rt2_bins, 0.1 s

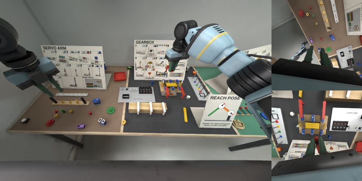R 658 -223 969, -1 -1 -100, -26 97 0, 13. L 431 327 1026, 0 -1 -100, 80 -60 1, 24. Base. Head 0 49. Camera 192 0 1306, 66 0 -76, 0 -100 0

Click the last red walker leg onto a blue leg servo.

0 132 123 120 129 128 114 241 128 128 128 128 128 128 199 128 128 128 128 128
